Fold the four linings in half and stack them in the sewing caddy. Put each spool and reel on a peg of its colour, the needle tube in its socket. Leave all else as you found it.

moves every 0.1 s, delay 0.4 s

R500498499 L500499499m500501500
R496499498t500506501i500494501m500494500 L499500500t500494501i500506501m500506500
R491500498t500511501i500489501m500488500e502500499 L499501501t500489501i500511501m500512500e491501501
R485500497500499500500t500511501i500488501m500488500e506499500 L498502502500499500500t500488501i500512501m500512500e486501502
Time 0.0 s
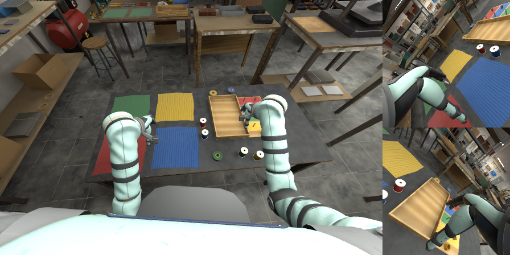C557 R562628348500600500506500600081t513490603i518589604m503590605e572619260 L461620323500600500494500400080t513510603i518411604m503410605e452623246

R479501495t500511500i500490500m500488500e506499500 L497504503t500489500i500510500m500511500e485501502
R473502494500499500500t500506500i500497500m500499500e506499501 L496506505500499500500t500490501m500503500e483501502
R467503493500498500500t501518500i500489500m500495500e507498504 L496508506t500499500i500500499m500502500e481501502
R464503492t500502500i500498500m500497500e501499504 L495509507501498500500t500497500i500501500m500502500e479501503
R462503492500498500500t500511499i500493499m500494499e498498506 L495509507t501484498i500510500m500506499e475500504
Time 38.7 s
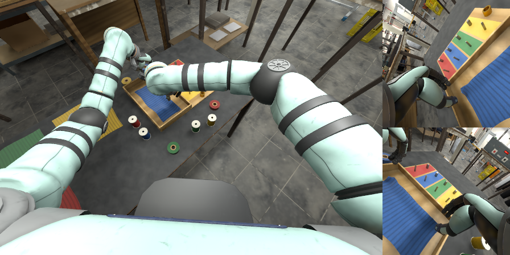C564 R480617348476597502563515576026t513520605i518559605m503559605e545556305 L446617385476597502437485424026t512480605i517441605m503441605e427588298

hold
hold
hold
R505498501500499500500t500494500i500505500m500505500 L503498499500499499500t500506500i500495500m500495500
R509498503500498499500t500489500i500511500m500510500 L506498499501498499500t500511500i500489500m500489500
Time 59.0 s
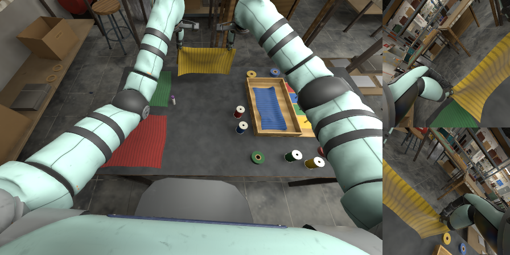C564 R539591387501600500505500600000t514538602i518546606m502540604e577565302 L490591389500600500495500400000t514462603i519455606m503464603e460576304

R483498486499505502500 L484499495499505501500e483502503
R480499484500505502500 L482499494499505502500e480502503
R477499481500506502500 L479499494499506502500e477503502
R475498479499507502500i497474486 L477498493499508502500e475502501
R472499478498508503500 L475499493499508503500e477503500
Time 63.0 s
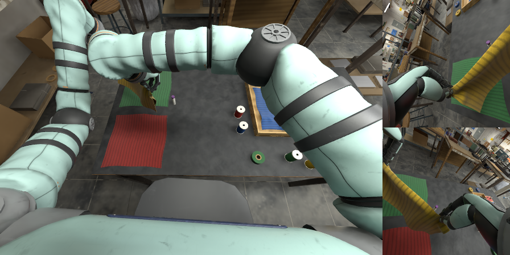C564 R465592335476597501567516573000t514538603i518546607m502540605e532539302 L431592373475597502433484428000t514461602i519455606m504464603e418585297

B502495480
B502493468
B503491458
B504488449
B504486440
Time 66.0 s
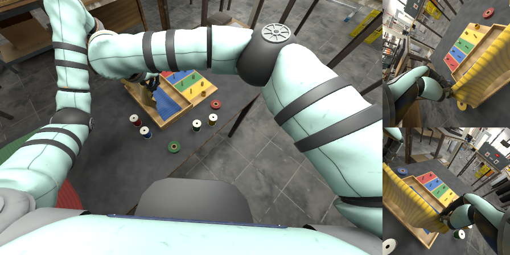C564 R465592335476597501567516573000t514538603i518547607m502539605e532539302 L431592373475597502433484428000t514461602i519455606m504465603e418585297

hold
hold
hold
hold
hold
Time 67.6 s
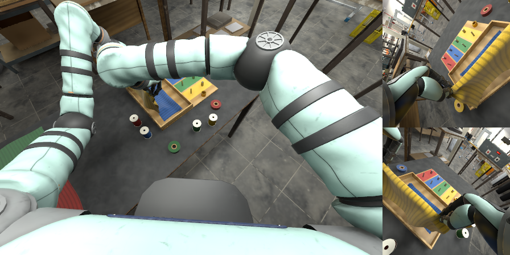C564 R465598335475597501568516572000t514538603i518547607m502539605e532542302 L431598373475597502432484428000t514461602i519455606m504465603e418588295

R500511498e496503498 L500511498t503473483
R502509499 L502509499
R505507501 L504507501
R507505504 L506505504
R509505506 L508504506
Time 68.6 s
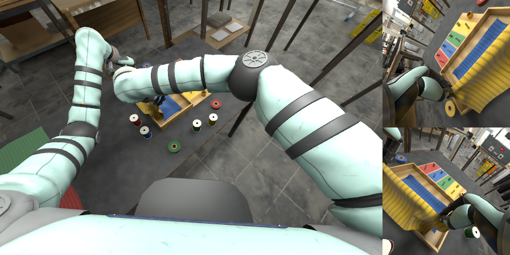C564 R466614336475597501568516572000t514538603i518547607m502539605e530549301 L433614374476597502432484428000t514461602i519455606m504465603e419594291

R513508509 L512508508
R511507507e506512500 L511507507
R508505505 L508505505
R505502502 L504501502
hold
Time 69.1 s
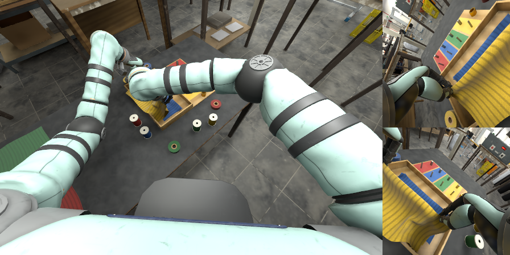C564 R472619342475597501568516572000t514538603i518547607m502539605e535552303 L439619379476597501432484428000t514461602i519455606m504465603e424592294

hold
hold
L501498499
R502499500
hold
hold
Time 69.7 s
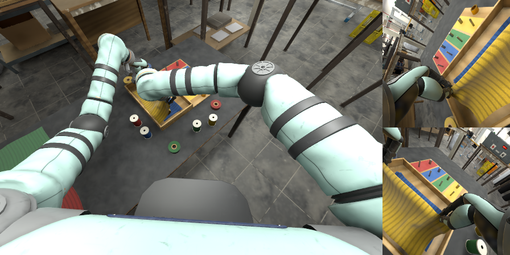C564 R475622344475597501568516572000t514538603i518547607m502539605e538555303 L441622382476597502432484428000t514461602i519455606m504465603e426591295

R501498499
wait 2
R503500501 L503500500
R506502503 L506502503
R509505505 L508505505
R510508507 L510507507
R511509508 L511509508
R512510508 L512510508
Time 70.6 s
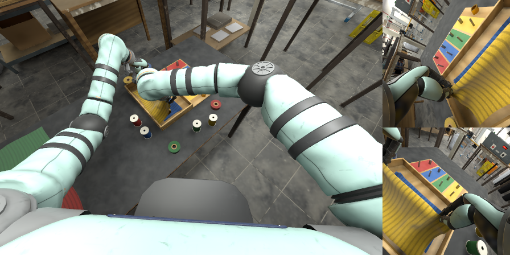C564 R475622345475597502568516572000t514538603i518547607m502539605e538556303 L442622382476597502432484428000t514461602i519455606m504465603e426591296

R512511507 L512510507
R511511508 L510510507
R510511507 L509510506
R508509505 L508509505
R506507503 L506507503
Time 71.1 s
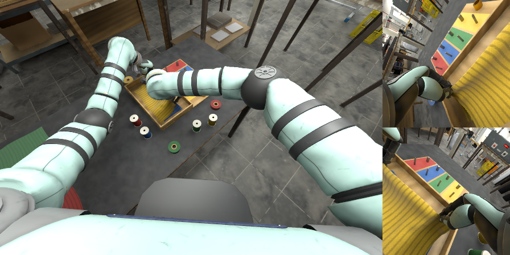C564 R480628349475597501568516572000t514538603i518547607m502539605e541559303 L447628386476597501432484428000t514461602i519455606m504465603e431588299

R504505501 L504504501
R502502500 L502501499
hold
R501498498
hold
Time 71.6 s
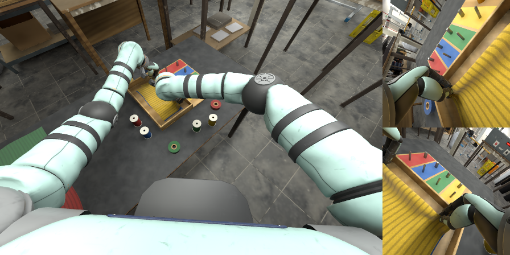C564 R485634353475597501568516572000t514538603i518547607m502539605e542563302 L451634390476597501432484428000t514461602i519455606m504465603e435584302

hold
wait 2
L502498499
hold
L501497498
hold
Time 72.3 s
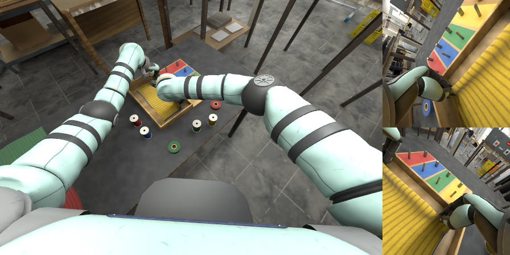C564 R485635353475597502568516572000t514538603i518547607m502539605e542564302 L452635390476597502432484428000t514461602i519455606m504465603e436584302

hold
hold
Rt503525485i497475487m502492494 Lt503476485i496524487m500504496
Rt501510495i498489495m501501498 Lt500491495i498510495m500494500
Rt499491501i499506499m500514501 Lt498511501i499493499m499481503
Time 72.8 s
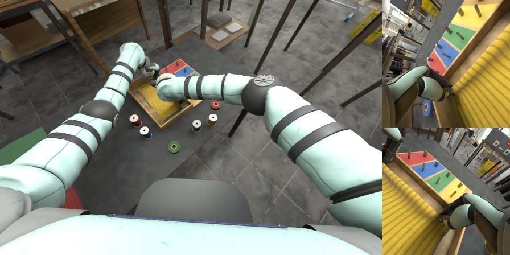C564 R485635353475597502568516572000t514538603i518547607m502539605e542564302 L452635391476597502432484428000t514461602i519455606m504465603e436584302

Rt499483502i499510499m500513500 Lt498518502i499489499m499480502
Rt499481502i500510498m501515500 Lt497522503i498490498m499480502
Rt500488501i500507499m501508500 Lt498513502i499493500m500491501
Rt500496500i500502500m500504500 Lt500504501i499498500m500498501
Rm500502501 Lm500501500
Rm500502501 Li500501500
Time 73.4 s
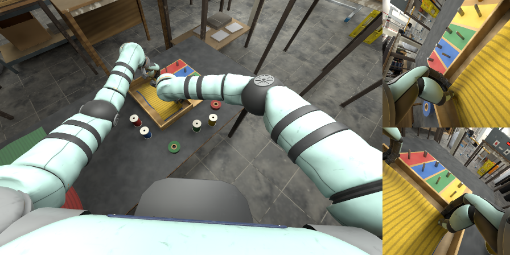C564 R485635353475597502568516572012t513528604i517553606m503552605e542564302 L452635391476597502432484428012t513471603i518447605m504447605e436584302

Rm500503501 Lt500499500
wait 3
R502497500m500504501 L502497499
R502495500 L502495499
R503494500 L502493499
R503492500 L502491499
R502488500m499503501 L502488499
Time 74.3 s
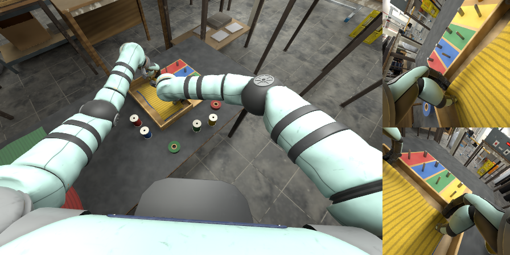C564 R485635353475597502568516571023t513521604i517557605m504556605e542564303 L452635391476597502432484428023t513478605i517443605m503443605e436584303

R501484499 L501483498
R499479497m500499499 L498479496
R497475495m500498499 L497475495
R496473494 L496472494
R495472494m500499500 L495471493
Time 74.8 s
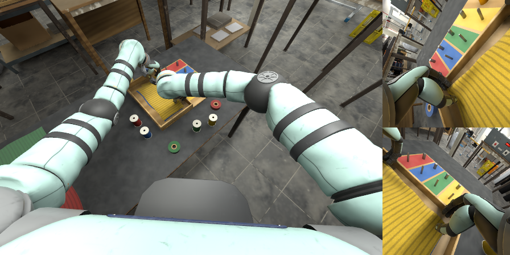C564 R486632354475597502568516572024t513521604i517557605m503559606e544562303 L453632391476597502432484428023t513478605i517443605m503443605e436583303

R495474494 L495474493
R496479494e497486502 L495479494
R497486495 L496485495
R498491496 L498491496
hold
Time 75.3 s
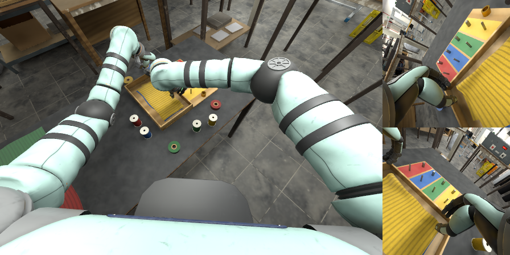C564 R484619352475597502568516572024t513521604i517557605m503558605e545554305 L450619389476597502432484428023t513478605i517443605m503443605e433584302

hold
hold
R504498501500499499500t500497500i500504500m500503500 L503498499500499500500t500503500i500497500m500497500
R507498503501498499500t500491500i500509500m500509500 L504497499500498499500t500508500i500492500m500492500
R510498505501496499500t500486500i500514500m500514500 L505497500500497498500t500513500i500487500m500487500
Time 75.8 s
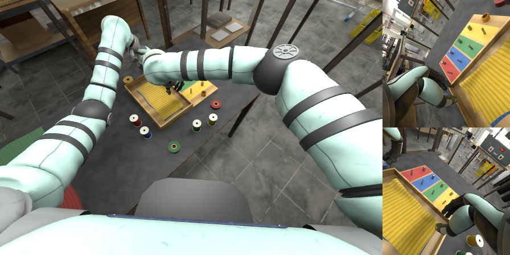C564 R482612350475597502568516572024t513521604i517557605m503558605e544549306 L448612387476597502432484428023t513478605i517443605m503443605e431584302

R513497506500495498500 L507497500501496498500t500512500i500488500m500488500
R516497508500495498500 L509496501501494498500
R519496510501494498500 L510496501501493498500
R522496512501492497500 L512496501501492497500
R524496514501491497500 L514495501501492497500
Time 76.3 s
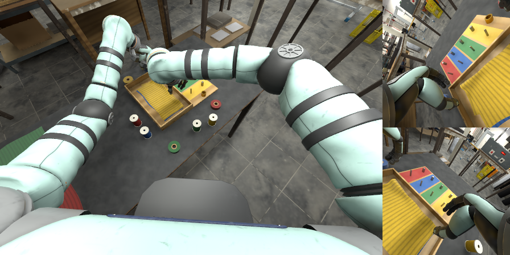C564 R485612352477597501565514575044t513511604i517568605m503568605e547549306 L450612388477597501435486426042t513488605i518433605m503433605e432583302

R525496515501491497500 L514495501501491497500
R525496516501491496500 L515495501501491497500
R525495516501491496500 L515495500501491496500
R525495516501491497500 L515496500501491496500
R524496516501491497500 L515496500501491497500
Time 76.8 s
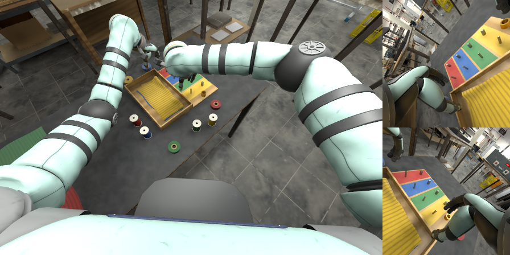C564 R496611359482598499554510583052t513507604i517572605m503572605e556549307 L456611389482598499445490417052t513493605i518428605m503428605e435584302

R523496516501491497500 L516495500501491497500
R523496516501491497500 L516495500502491496500
R523496517502491496500 L516496500502491496500
R522496516502491496500 L515496499501491497500
R521496516501492497500 L516496499501491497500e505495503
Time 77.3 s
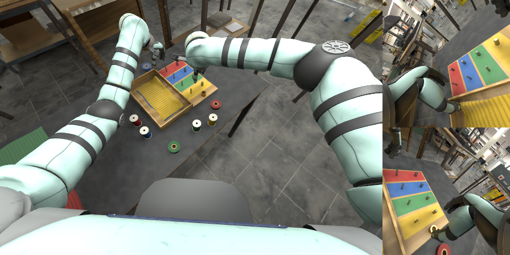C564 R510609369489599498539506592053t513507604i517572605m503572605e566549307 L464609390489599498461494408052t513493605i518428605m503428605e440584302

R518496514501492498500 L515496499501492497500e502494503
R516496512501493497500 L512496499501493497500e503495503
R514496510501495497500 L511497499501495498500e503495503
R511497508501495498500 L509497499500496498500e502495503
R508497506501496499500 L507497499500496498500
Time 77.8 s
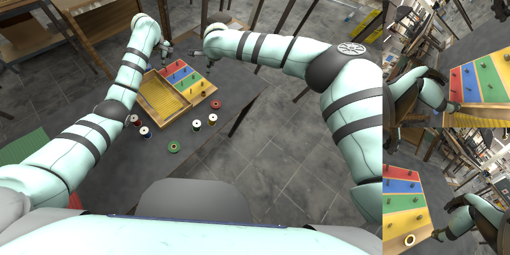C564 R522608379496600499523502597053t513507604i517572605m503572605e572549306 L473608391496600499477498403052t513493605i518428605m503428605e444585302

R506498504 L505498499500497499500
R503498502500499500500
hold
R500498498
hold
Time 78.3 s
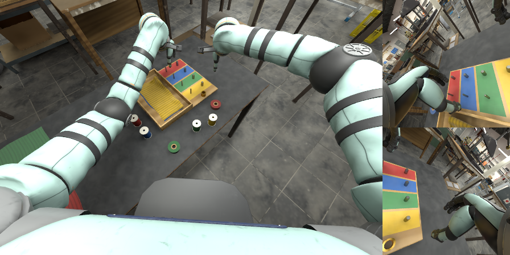C564 R528607384500600500514500599053t513507604i517572605m503572605e574549306 L479607391500600500486500401052t513493605i518428605m503428605e445583303

L500498498
hold
R499499498
hold
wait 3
B499501503
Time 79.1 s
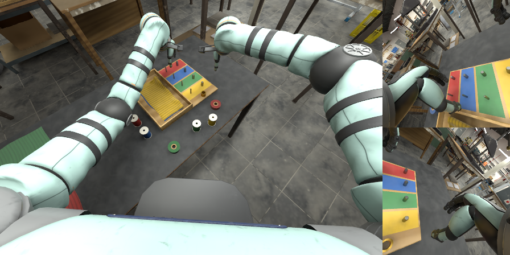C564 R528607385500600500513500599053t513507604i517572605m503572605e574549306 L479607391500600500487500401052t513493605i518428605m503428605e446583303

B499503506
B498504509
B498506511
B497507513
B497507515
B497507516
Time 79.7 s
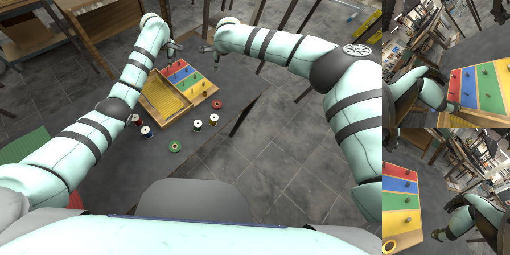C564 R528607385499600500513500599053t513507604i517572605m503572605e574549305 L479607391500600500487500401052t513493605i518428605m503428605e446583303

B497508516
B497508515
B497507515
B497506514
L500499499 B500500500
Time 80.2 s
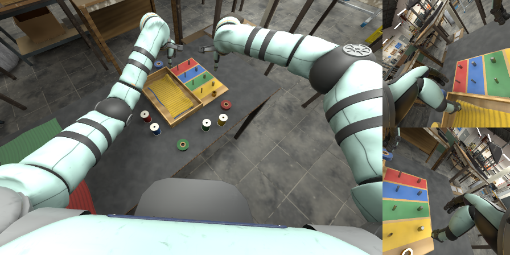C564 R528607385500600500513500599053t513507604i517572605m503572605e575549305 L479607391500600500487500401052t513493605i518428605m503428605e447583303

hold
hold
R499498498
hold
hold
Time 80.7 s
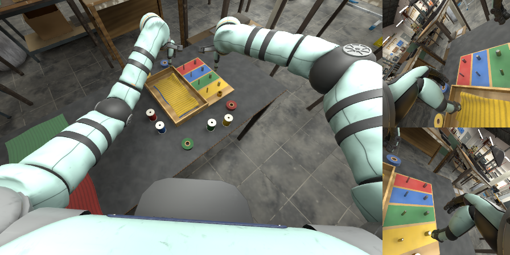C564 R528607385500600500513500599053t513507604i517572605m503572605e574549306 L479608391500600500487499401052t513493605i518428605m503428605e446583303

hold
hold
hold
hold
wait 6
B497503508
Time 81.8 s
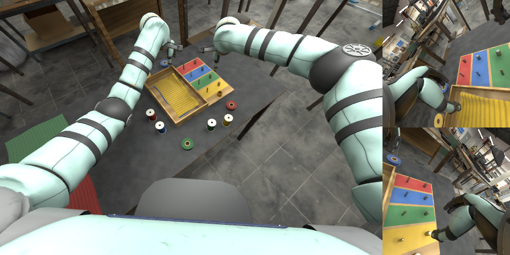C564 R528607385500600500513500599053t513507604i517572605m503572605e574549306 L479608391500600500487500401052t513493605i518428605m503428605e446583303

B491508522
B484514538
B478519551
B474522561
B472524566
B472524566
B473522562
